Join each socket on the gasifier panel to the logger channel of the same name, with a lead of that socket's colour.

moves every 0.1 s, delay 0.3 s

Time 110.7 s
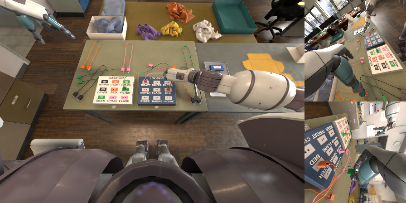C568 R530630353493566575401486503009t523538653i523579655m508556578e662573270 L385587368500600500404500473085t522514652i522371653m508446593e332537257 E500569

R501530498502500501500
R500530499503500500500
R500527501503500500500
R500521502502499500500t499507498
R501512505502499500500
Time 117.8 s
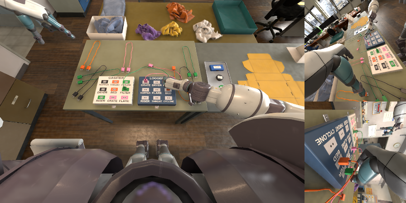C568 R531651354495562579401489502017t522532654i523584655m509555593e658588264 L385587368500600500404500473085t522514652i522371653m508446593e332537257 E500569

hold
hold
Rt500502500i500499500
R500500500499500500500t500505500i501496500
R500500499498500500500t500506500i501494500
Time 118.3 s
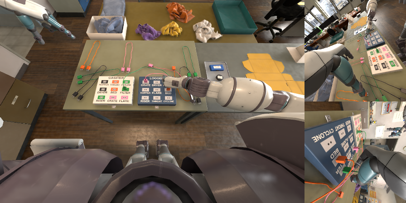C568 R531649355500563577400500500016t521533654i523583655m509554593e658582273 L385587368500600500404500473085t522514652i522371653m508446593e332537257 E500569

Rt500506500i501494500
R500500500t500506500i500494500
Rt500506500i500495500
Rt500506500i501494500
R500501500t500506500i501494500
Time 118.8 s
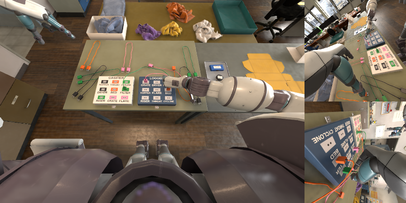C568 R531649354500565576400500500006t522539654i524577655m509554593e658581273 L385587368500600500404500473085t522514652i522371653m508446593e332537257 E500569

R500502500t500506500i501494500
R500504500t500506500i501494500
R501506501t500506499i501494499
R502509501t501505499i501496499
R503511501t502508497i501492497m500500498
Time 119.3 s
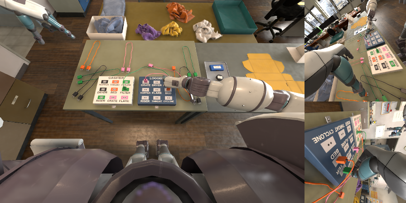C568 R531649355500565576400500500000t521547654i525569656m509554593e658581273 L385587368500600500404500473085t522514652i522371653m508446593e332537257 E500569

R504512501t503510497i501490497m500499496
R505513502t504508498
R505514502t505509498i502488497m500500496
R505512503i502487496m500500496
R505512503499500499500t506510497i503486495m500500496
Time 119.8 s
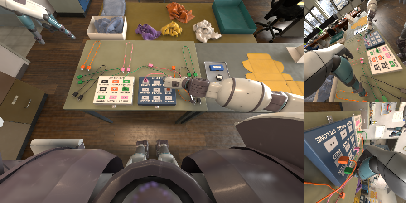C568 R532652355499564577400499500000t517551653i524570656m509554590e658582273 L385587368500600500404500473085t522514652i522371653m508446593e332537257 E500569

Rt506511497i503485495m500500496
Rt506511497i503484495m500500496
Rt506511497m500500496
hold
Rm500501497
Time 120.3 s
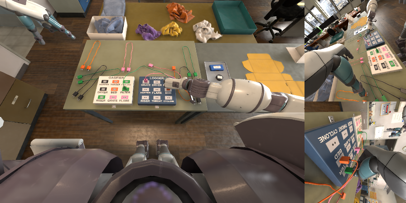C568 R532652355498564577400498499000t516552653i524571656m509554584e658583272 L385587368500600500404500473085t522514652i522371653m508446593e332537258 E500569

hold
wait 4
R503509503m500501500
R502505502499500499500t506503499i502491497m500500503
R501502501499500500500t505489500i499506499m500500507
R500499500500500500500t505479501i498515499m500497510
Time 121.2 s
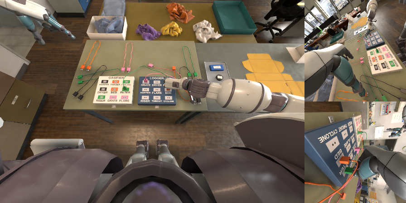C568 R532652355498564577400498499000t516552653i524570656m509555579e658583272 L385587368500600500404500473085t522514652i522371653m508446593e332537258 E500569

R500491500500500500500t504479501i498516499m500499510
R500482499t501487500i499513499
R500471495t500496500i500504500
R500464490m500501501
R500463488i500498500
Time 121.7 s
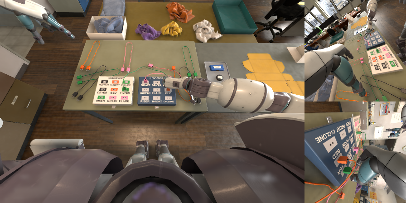C568 R531649354498564577400498499016t521532654i523584655m509553591e659581271 L385587368500600500404500473085t522514652i522371653m508446593e332537256 E500569

R500469488
R500479491
R500488495
R500495498
hold
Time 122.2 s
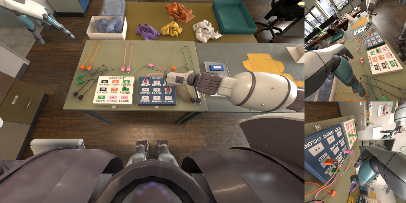C568 R531631349498564577400498499019t521530654i523586655m509554593e663572270 L385587368500600500404500473085t522514652i522371653m508446593e332537257 E500569

R500500500
hold
hold
hold
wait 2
R500502499
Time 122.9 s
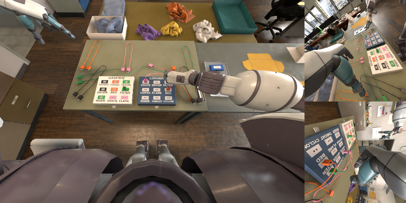C568 R531628348498564577400498499019t521530654i523586655m509554593e663570270 L385587368500600500404500473085t522514652i522371653m508446593e332537257 E500569

hold
R500501500
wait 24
R500497520
R500495539
R500501540
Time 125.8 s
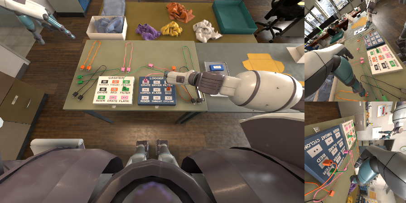C568 R531629348498564577400498499019t521530654i523586655m509554593e663571270 L385587368500600500404500473085t522514652i522371653m508446593e332537257 E500569

R500509529
R500508515
R501503506
hold
hold
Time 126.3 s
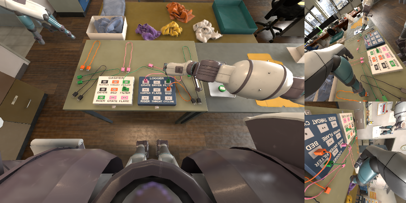C568 R531630363498565576400498499019t521530654i523586655m509554593e660571277 L385587368500600500404500473085t522514652i522371653m508446593e332537256 E500569

hold
hold
hold
hold
hold
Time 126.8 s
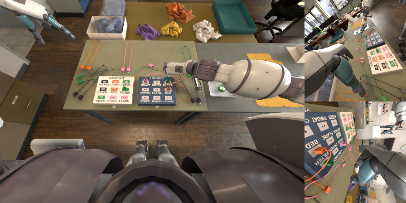C568 R531630364498564577400498499019t521530654i523586655m509554593e660572278 L385587368500600500404500473085t522514652i522371653m508446593e332537257 E500569

hold
hold
R500500500
hold
hold
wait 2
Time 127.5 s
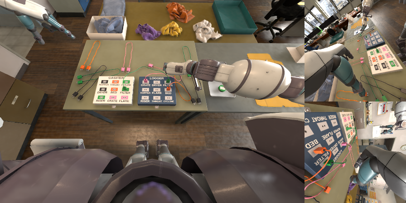C568 R532630364498564577400498499019t521530654i523586655m509554593e660572278 L385587368500600500404500473085t522514652i522371653m508446593e332537257 E500569

R500501500499501500500
R500502501497503501500e499498504
R501503501496505502500
R501504501495506503500
R501506501493507503500e498501506
R501506502492509503500e497499508
R502506503491511504500e496501507
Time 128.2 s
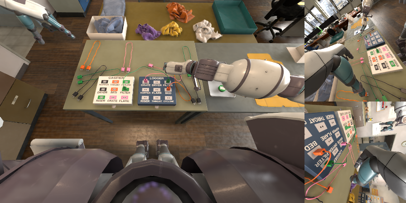C568 R532631365500568574400496504019t521530654i523586655m509554593e659572279 L385587368500600500404500473085t522514652i522371653m508446593e332537257 E500569

R502506502490512505500e496501506
R502509501489513506500e496503507
R501507502490515506500e495503509
R501508502489517507500e494503510
R501507503489518507500e494502510
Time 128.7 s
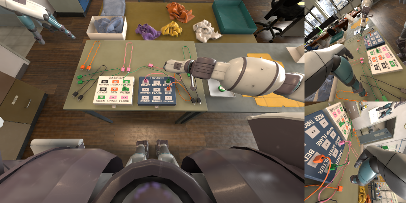C568 R533636365507580560404490525019t521530654i523586655m509554593e657572282 L385587368500600500404500473085t522514652i522371653m508446593e332537257 E500569

R502507503488519508500e494503510
R501507504489521508500e493503511
R501507504489522508500e492503512
R501504505490523509500e492502511
R501506504490525509500e492503512
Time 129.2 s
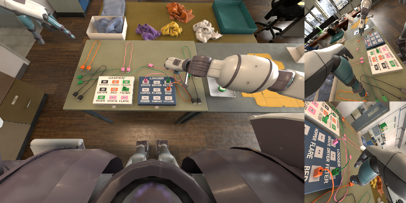C568 R534640365512592538419486558019t521530654i523586655m509554593e655573287 L385587368500600500404500473085t522514652i522371653m508446593e332537257 E500569

R501505505491526509500e491503513
R501503506492526509500e491502513
R501503507493527510500e491502513
R502501508494528510500e490502514
R502501508495528509500e489502514
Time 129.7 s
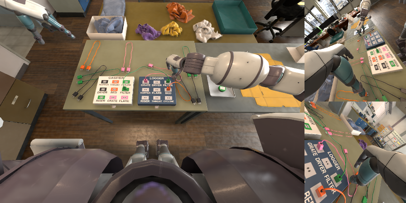C568 R534644367507599515456490589019t521530654i523586655m509554593e650575294 L385587368500600500404500473085t522514652i522371653m508446593e332537257 E500569

R503500508497528508500e489501514
R503499509498528508500e489500514
R503499509499528508500e489501514
R504497510500528508500e489501513
R505496509502528508500e489500513
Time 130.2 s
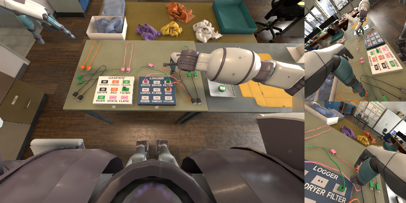C568 R535644371493600505509495599019t521530654i523586655m509554593e645576300 L385587368500600500404500473085t522514652i522371653m508446593e332537257 E500569

R506496509503527507500e489500513
R506496508503525506500e489500513
R507494508504524505500e489499512
R507493508505524505500e489499512
R506493507506523505500e490499512
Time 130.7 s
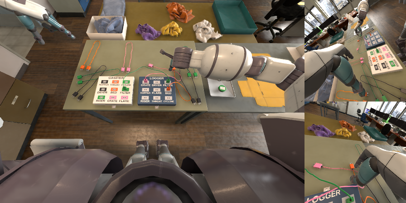C568 R537642376482597514558499582019t521530654i523586655m509554593e640576307 L385587368500600500404500473085t522514652i522371653m508446593e332537257 E500569

R507494506506521504500e490499511
R507493506506519503500e491499509
R507492505506517503500e492499509
R506493503506516503500e493499508
R506494503506515502500e493500507
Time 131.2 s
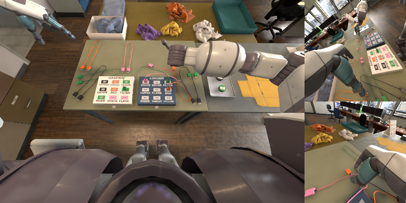C568 R541638380481593532586500550019t521530654i523586655m509554593e635575312 L385587368500600500404500473085t522514652i522371653m508446593e332537257 E500569

R505492504506513502500e493498506
R504495502505511502500e495499506
R504495501504509501500e496500505
R503495501504507501500e496499504
R502496502503505501500e497498503
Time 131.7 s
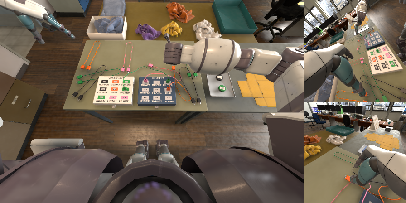C568 R545635383487588546597501525019t521530654i523586655m509554593e631575316 L385587368500600500404500473085t522514652i522371653m508446593e332537257 E500569

R501499501502503500500
R501500500501502500500
hold
hold
R500501500
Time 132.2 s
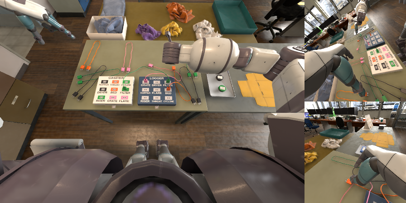C568 R546633384491585552599502515019t521530654i523586655m509554593e629574318 L385587368500600500404500473085t522514652i522371653m508446593e332537257 E500569

R500510500
R500522500
R500537500e495514498
R500548500e493517497
R500548500e492519496
R500542500500500500500e493523492
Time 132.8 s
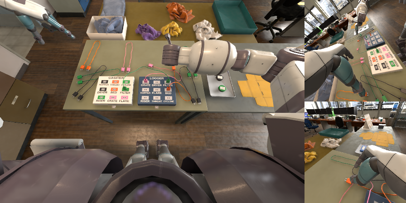C568 R546637384491585552599502514019t521530654i523586655m509554593e629577317 L385587368500600500404500473085t522514652i522371653m508446593e332537257 E500569

R500529499e495523490
R500518499e498518490
R500508500e499512492
Re500509494
R500501500
